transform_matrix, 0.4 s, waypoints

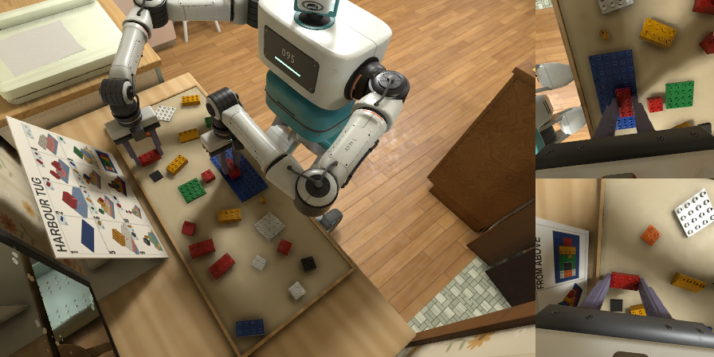R 540 -184 32, 0 -1 -100, -100 9 0, 63. L 367 15 41, 0 0 -100, 100 -8 0, 31. Base. Camera 638 489 816, -36 -40 -84, -77 64 2
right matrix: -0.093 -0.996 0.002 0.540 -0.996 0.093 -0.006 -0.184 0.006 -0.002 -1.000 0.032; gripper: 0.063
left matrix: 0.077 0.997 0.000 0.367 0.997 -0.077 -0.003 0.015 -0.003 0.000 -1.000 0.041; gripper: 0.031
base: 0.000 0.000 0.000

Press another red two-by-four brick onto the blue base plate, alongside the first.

right matrix: -0.094 -0.996 0.000 0.541 -0.996 0.094 -0.005 -0.184 0.005 0.000 -1.000 0.032; gripper: 0.053
left matrix: 0.077 0.997 0.002 0.367 0.997 -0.077 -0.006 0.015 -0.006 0.002 -1.000 0.028; gripper: 0.001
